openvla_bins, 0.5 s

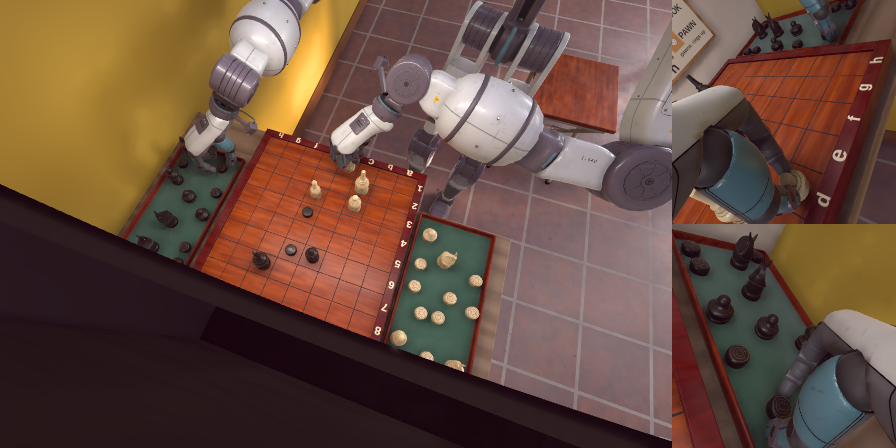R -312 -158 855, 1 39 92, -93 34 -13, 15, tips 21 33 153, 23 82 155, 9 54 93. L 35 -160 808, 2 38 93, 87 -46 17, 4, tips 21 -41 154, 24 -76 154, 9 -54 84. Base. Camera 754, -1 -38 -93

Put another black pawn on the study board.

128 128 128 128 128 128 0 128 130 128 129 126 127 128 128 126 128 121 109 128 128 128 34 128 135 127 127 122 128 128 128 130 128 128 128
